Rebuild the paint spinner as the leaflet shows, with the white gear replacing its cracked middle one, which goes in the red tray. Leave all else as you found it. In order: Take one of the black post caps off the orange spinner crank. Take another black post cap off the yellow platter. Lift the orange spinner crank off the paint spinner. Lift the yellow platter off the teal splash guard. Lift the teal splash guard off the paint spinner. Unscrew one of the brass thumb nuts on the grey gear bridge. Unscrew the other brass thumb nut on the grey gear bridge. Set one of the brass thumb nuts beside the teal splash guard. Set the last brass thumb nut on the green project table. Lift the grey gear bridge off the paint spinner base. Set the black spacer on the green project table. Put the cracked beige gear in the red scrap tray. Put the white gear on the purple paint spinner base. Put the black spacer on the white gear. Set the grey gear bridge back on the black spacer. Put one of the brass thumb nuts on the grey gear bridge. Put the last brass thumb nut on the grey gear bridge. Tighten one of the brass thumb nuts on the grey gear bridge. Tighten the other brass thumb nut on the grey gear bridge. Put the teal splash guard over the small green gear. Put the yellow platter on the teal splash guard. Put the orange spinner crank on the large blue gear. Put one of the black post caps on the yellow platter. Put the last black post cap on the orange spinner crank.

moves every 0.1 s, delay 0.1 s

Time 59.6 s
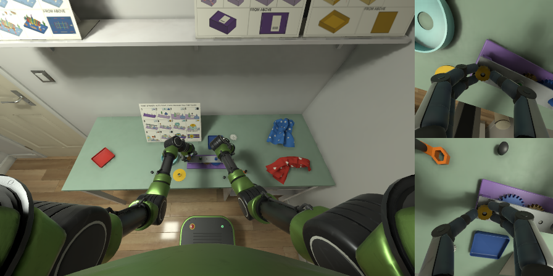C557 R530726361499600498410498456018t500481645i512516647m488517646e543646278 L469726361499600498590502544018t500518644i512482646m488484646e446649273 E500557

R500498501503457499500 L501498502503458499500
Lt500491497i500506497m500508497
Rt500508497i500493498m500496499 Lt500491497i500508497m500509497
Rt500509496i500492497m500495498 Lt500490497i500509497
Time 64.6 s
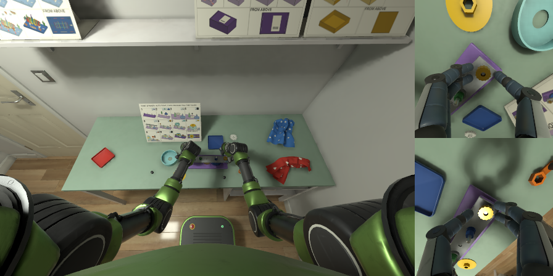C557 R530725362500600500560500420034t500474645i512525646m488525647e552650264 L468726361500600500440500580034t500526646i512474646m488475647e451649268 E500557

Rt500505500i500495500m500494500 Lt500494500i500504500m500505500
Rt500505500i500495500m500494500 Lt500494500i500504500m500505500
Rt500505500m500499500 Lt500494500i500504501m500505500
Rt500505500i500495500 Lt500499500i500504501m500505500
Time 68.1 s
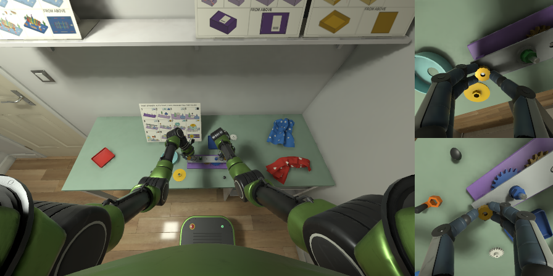C557 R531726361499600500408500540018t500482645i512516646m488518647e541640291 L469726361498600499591501459018t500518645i512482646m488484646e447644286 E500557

R501499501501440499500 L501499502502439499500
R501499501501440500500 L501499502502439499500
R501499501501440500500 L500499502502439499500
R500499501501439500500 L500499501501439499500
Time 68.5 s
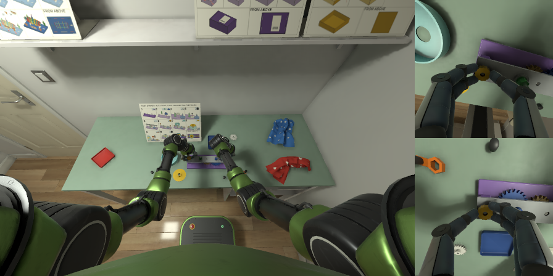C557 R531725361500600500403500475018t500482645i512517646m488518647e543646279 L469726361499600499597501525018t500517645i512481646m488484646e446648274 E500557

R500499501501445499500 L500499501502445499500
R500498501501461499500 L500499501502462499500
hold
L500499501501492500500
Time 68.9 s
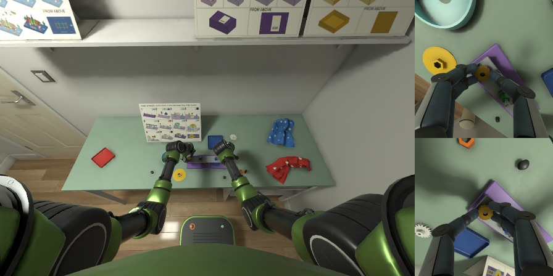C557 R531725361500600499435500424018t500483644i512517646m488519647e547649269 L469725362500600499566501576018t500517645i512481646m488484646e446650265 E500557

hold
hold
hold
hold
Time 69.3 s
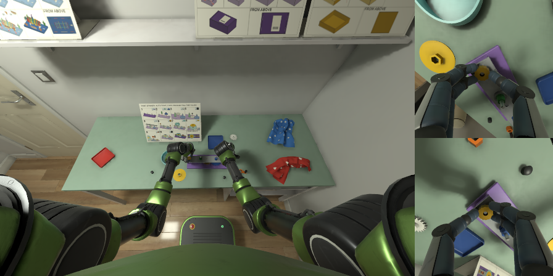C557 R531725361500600500440500420018t500483644i512517646m488519647e548649268 L469725362500600500560500580018t500517645i512481646m488483646e446650264 E500557

Rt500508498i500495499m500492498 Lt500492497i500507498m500507498
Rt500502500i500499500m500498500 Lt500498500i500502500m500502500
Rt500499500i500501500m500501500 Lt500501500i500499500m500499500
Rt500497500i500502500m500502500 Lt500503500i500498500m500498500
Rt500496499i500503499m500503499 Lt500504499i500497499m500497499
Rt500494499i500505499m500506499 Lt500506500i500495500m500495500
Rt500493500i500508499m500507499 Lt500508500i500492500m500492500
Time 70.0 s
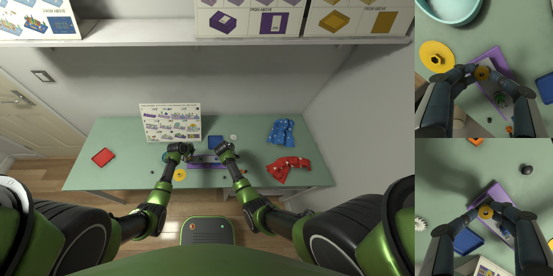C557 R531725362500600500440500420023t500480645i512520647m488522648e548649268 L469725362500600500560500580023t500519645i512478647m488480647e446650264 E500557

Rt500494501i500508500m500505500 Li500495500m500492500
R500500498t500496501i500504501m500502500 L500499498i500498500m500495500
Lt500502500i500501500m500499500
R500500498500507500500 L500499498500506500500
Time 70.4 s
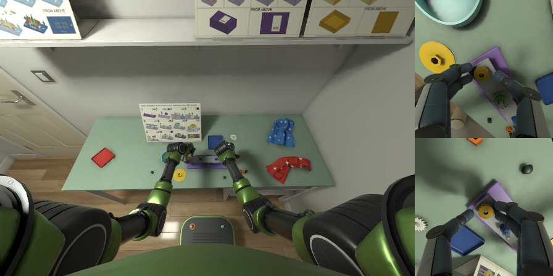C557 R531725361500600500440500420037t500473645i512528646m488527647e548649268 L469725362500600500560500580038t500527645i512472647m488472647e447650264 E500557

R500500499500526500500i500499500 L499499498500526500500
R500499499500547500500 L499499499500547500500
R499498500500563500500 L500499500500564500500
R499498500500571500500 L501498501500572499500
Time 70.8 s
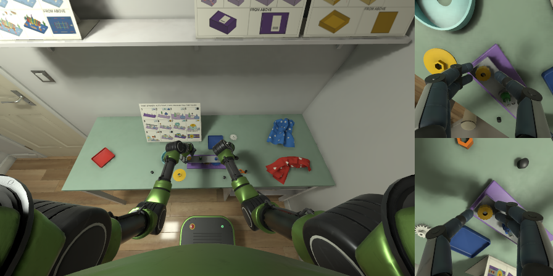C557 R531725361500600500424500435037t500473645i512527647m488527647e546648271 L468725361499600499576501565038t500528645i512473647m488473647e446650267 E500557

R500497500500575499500 L501498501500575499500
R501497499499576499500 L501497500500576499500
R502497499499576499500 L501497499499576499500
R502497498499576499500 L501497498499576499500
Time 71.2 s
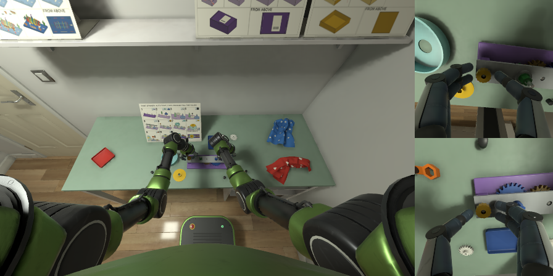C557 R530725361499600501400499508037t500473645i512527647m488527647e542643284 L469725361499600501600501492038t500528645i512473647m488473647e446646279 E500557

R501498498498576499500 L501497498498576500500
R501498498498576500500 L501498498498576500500
R501498498498576500500 L501498498498576501500
R501498498499576501500 L501498498498576501500
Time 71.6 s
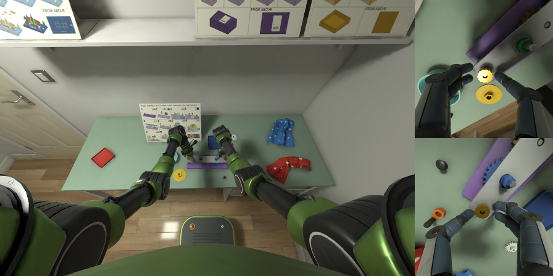C557 R530725361500600501439499579037t500473645i512527647m488527647e541636297 L469725362500600502561502420038t500528645i512473647m488473647e449640293 E500557

R501498498499576501500 L501498497499576501500
R501498497499576501500 L501498497499576501500
R501498497499576501500 L500498497499576501500
R500498498500576502500 L500498498499576502500
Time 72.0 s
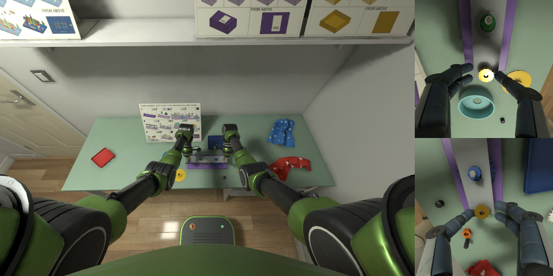C557 R530725361501600501517499598037t500473645i512527647m488527647e546636298 L469725361501600501482502402038t500528645i512473647m488473647e455635299 E500557

R499499498500576502500 L499498498500576502500
R499499498500576502500 L499498498500576502500
R499499498500577502500 L499499497500576501500
R499499498501577501500 L499499497500576501500
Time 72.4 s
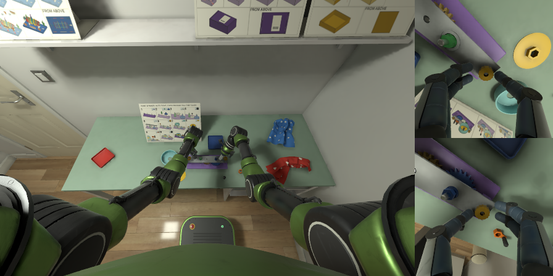C557 R530725361501600500584499554037t500473645i512527647m488527647e551642288 L469725361501600501415501447038t500528645i512473647m488473647e458639293 E500557

R499499498501577501500 L498500498501576501500
R498499498501576501500 L498500498501576501500
R498499499502575501500 L498500499502575501500
R498499500502570501500 L498499499502570501500
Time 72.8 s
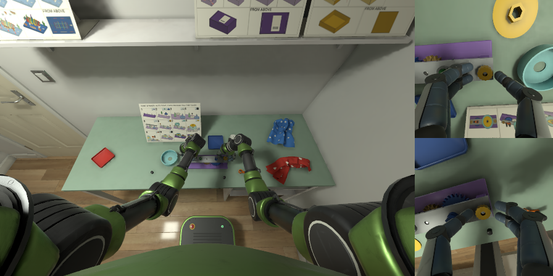C557 R530725361501600498596499473037t500473645i512527647m488527647e553648273 L468725361502600499404502527038t500528645i512473647m488473647e456646279 E500557

R498499501503551501500 L499499500502551501500
L499499500502529500500
hold
hold
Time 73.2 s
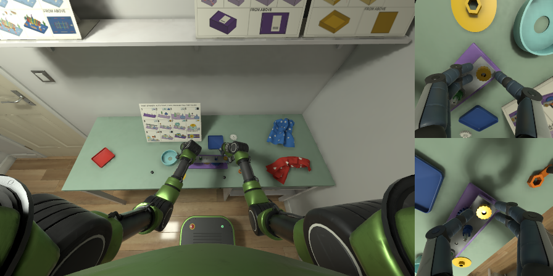C557 R530725361499600499563500422037t500473645i512527647m488527647e553650264 L468725362500600499437501578038t500528645i512473647m488473647e452649269 E500557

L500500499501501500500
hold
hold
hold
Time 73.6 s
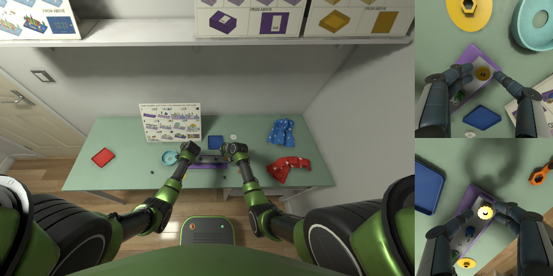C557 R530725361499600500560501420037t500473645i512527647m488527647e552650263 L468725361500600500440500580038t500528645i512473647m488473647e451649268 E500557

hold
R501499498 L501499499
hold
hold
hold
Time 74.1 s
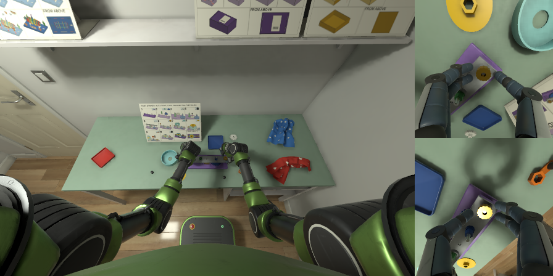C557 R530725361499600500560501420037t500473645i512527647m488527647e552650263 L468725361500600500440500580038t500528645i512473647m488473647e451649268 E500557

hold
Rt500504500i500495500m500494500 Lt500496500i500505500m500505500
hold
Rt500504500i500495500 Lt500496500i500505500m500505500
Rt500504500i500495500m500494500 Lt500496500i500505500m500505500
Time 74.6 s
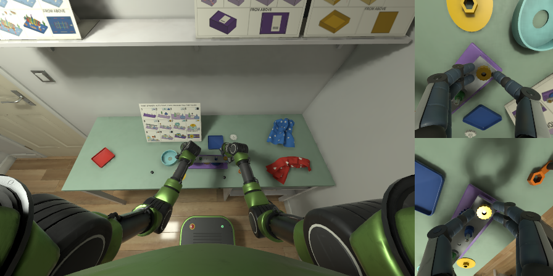C557 R530725361499600500560501420030t500476645i512524647m488523647e552650263 L468725361500600500440500580031t500525645i512477647m488477647e451649268 E500557

Rt500504500i500495500m500494500 Lt500496500i500505500m500505500
Rt500504500i500495500 Lt500496500i500505500m500505500
Rt500504500i500495500m500494500 Lt500496500i500505500m500505500
Rt500499500i500495500m500499499 Lt500501500i500505500m500505500
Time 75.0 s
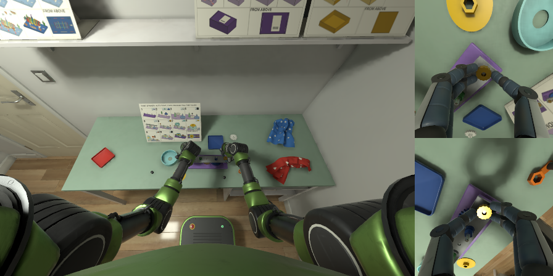C557 R530725361499600500560501420022t500479645i512518647m488518647e552650263 L468725361500600500440500580022t500521645i512481647m488482647e451649268 E500557

Ri500495500m500499499 Li500501500m500505500
Rt500505499i500497499m500495498 Lt500499499i500502499m500501499
R500500499t500511497i500495498m500492498 Lt500492498i500505498m500503498
Rm500492498 Lt500487496i500508497m500506497
R500500499500489500500i500494498m500492498 L499499499500488500500t500489497
R500499498500468499500 L500499498500467500500t500491497
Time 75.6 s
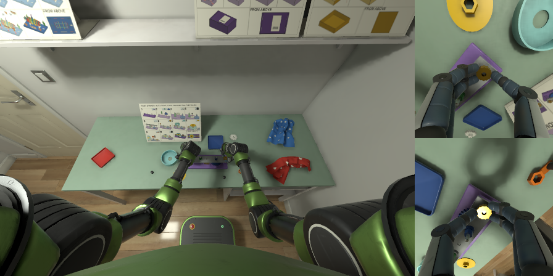C557 R530725361499600500560501420019t500480645i512516647m488517647e552650263 L468725361500600500440500580019t500520645i512483647m488485646e451649268 E500557

R500499499500447500500 L500499498500447500500i500508497
R500499499500433500500t500510496i500494497 L500499498500434500500
R500499499500427501500t500512496i500493497m500492497 L500499498500428500500t500490497m500507498
R500499499500425501500t500513495i500492497m500491497 L500499498500425501500t500488496i500509497m500508497
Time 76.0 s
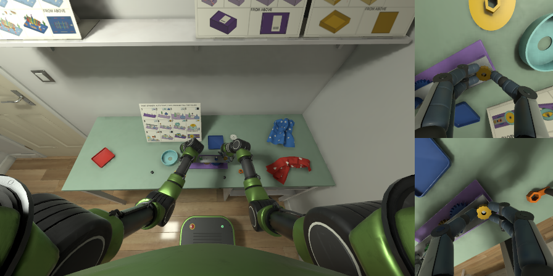C557 R530725361501600500589499454018t500480645i512516646m488516647e553649269 L469725361501600500411501546018t500520645i512484646m488485646e454647274 E500557

R500499499499424501500t500513495 L500499498499424501500t500487495
R500499499499423501500 L500498498499423501500
R500499499499423501500 L500498498498424500500
R500498499498424501500 L501498498498424500500
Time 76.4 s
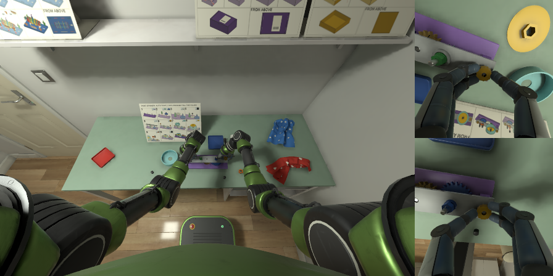C557 R530725361501600501594499534018t500481645i512515646m488516647e552645283 L468725361501600502406501466018t500520645i512484646m488485646e458641289 E500557

R500498499498424500500 L501498498498424500500
R500498499498424500500 L501498498499424500500
R500498499499424500500 L501498498499423499500
R500498499499424500500 L502498498499423499500
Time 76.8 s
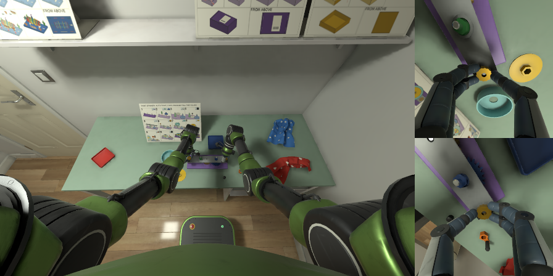C557 R530725361500600501538499592018t500481645i512515646m488516647e548638296 L468725361499600502462501408018t500520645i512484646m488485646e457636299 E500557

R500499499499423499500 L502498499499423498500
R500499499499423499500 L502498499499424498500
R500499499499423498500 L501498499500424498500
R500499499500423499500 L501499499500424499500
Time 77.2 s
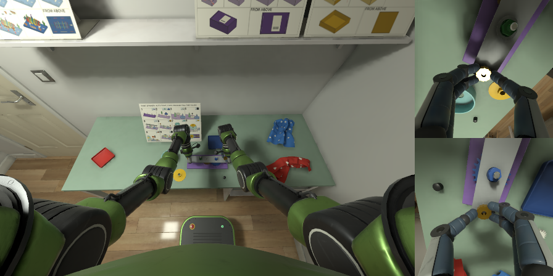C557 R530725361499600501457499590018t500481645i512515646m488516647e542636298 L468725361499600501543501410018t500519645i512484646m488485646e451638296 E500557

R500499499500423499500 L502499499500424499500
R500499499501423499500 L501498500500424499500
R500499499501423498500 L501498500500424499500
R500499499501423498500 L501498500501424499500
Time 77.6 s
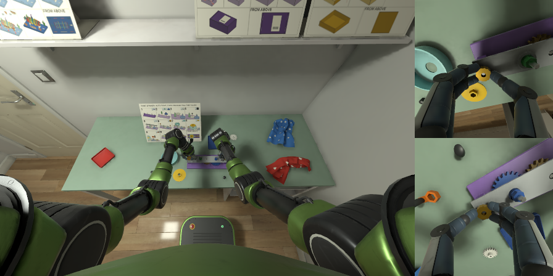C557 R530725361498600500404499529018t500480645i512515646m488516647e541641289 L468725361498600500596502471018t500519644i512484646m488484646e447645283 E500557

R500499499501424498500 L501499500501425499500
R500499499501425499500 L501499499502426499500
R500498499502434499500 L501498500502435499500
R500498499502455499500 L501498500502456498500
